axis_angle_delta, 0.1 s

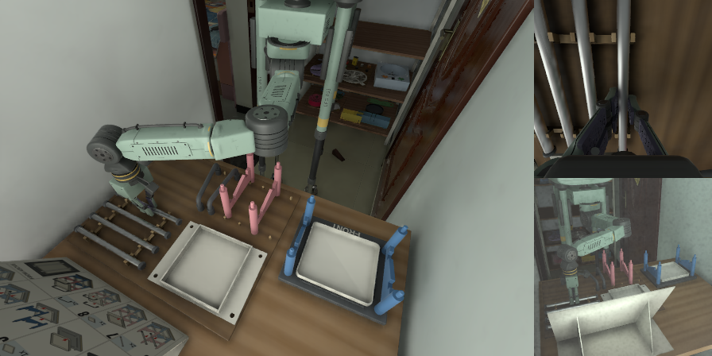R 731 -269 32, 0 0 -100, -99 10 0, 14. Base. Camera 1006 213 643, -62 -23 -75, -34 94 0

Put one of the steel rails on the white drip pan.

position: 0.0 0.0 1.0; rotation: 0.09 0.06 0.99 0.1; gripper: 0.0
base: 0.0 0.0 0.0
